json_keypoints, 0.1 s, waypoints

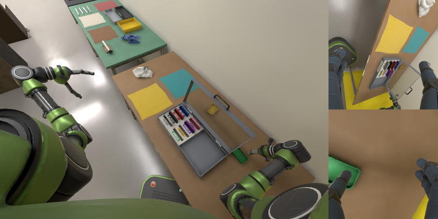R 389 -525 926, 5 -33 -94, -22 -93 31, 117, tips 0 -68 146, 12 66 147, -12 66 147. L 525 552 1183, 31 -45 -84, 78 -39 49, 126, tips 0 75 145, 12 -74 147, -12 -74 147. Base. Camera 101 14 1749, 52 10 -85, 19 -98 0
{"right": {"points": [382.5, -485.8, 1039.4, 403.6, -461.6, 905.1, 373.4, -588.0, 947.1], "thumb": [0.0, -67.5, 145.8], "index": [11.5, 66.1, 146.7], "middle": [-11.5, 66.0, 146.6]}, "left": {"points": [488.6, 606.6, 1283.2, 582.1, 523.9, 1218.7, 468.4, 580.7, 1146.6], "thumb": [0.0, 75.2, 145.4], "index": [11.5, -74.1, 146.5], "middle": [-11.5, -74.1, 146.5]}, "base": [0.0, 0.0, 0.000]}

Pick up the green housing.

{"right": {"points": [404.1, -485.4, 1034.1, 429.3, -446.6, 904.1, 369.2, -566.5, 928.1], "thumb": [0.0, -67.5, 145.9], "index": [11.5, 66.1, 146.8], "middle": [-11.5, 65.5, 146.7]}, "left": {"points": [488.5, 606.7, 1283.1, 582.2, 524.3, 1218.5, 468.5, 581.1, 1146.5]}, "base": [0.1, 0.0, 0.000]}
